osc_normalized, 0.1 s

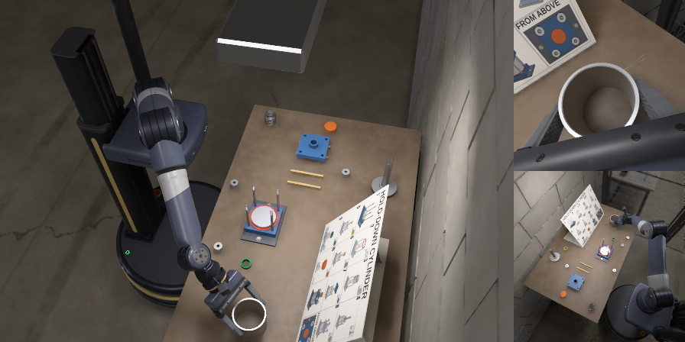R 529 -550 53, 69 -26 -67, -36 -93 0, 89. Base. Camera 756 -1036 1345, -21 58 -78, 96 27 -5

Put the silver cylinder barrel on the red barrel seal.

[0.001, 0.000, 0.049, 0.000, 0.000, 0.000, -0.38, 0.000, 0.000, 0.000]
